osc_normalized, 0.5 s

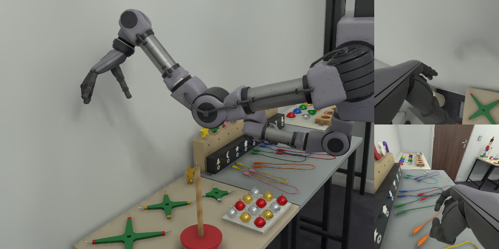R 393 -420 123, 32 -32 -89, -73 -68 -2, 6, tips 16 32 108, 22 62 110, 5 43 75, -11 40 66, -27 38 60. L 695 239 498, -6 9 -99, -86 -51 0, 96, tips 15 12 123, 26 -105 124, 5 -106 125, -16 -106 122, -40 -102 103. Base. Camera 9 1183 806, 40 -85 -34, -91 -40 -6

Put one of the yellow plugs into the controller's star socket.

[0.000, 0.000, 0.000, 0.000, 0.000, 0.000, 0.88, 0.000, 0.000, 0.000, 0.000, 0.000, 0.000, 0.000, 0.000, 0.000, 0.000, 0.000, 0.000, 0.000, 0.000, 0.000, 0.000, 0.000, 0.000, 0.000, 0.000, 0.000, -1.00, 0.000, 0.000, 0.000, 0.000, 0.000, 0.000, 0.000, 0.000, 0.000, 0.000, 0.000, 0.000, 0.000, 0.000, 0.000, 0.107, 0.053, 0.097]
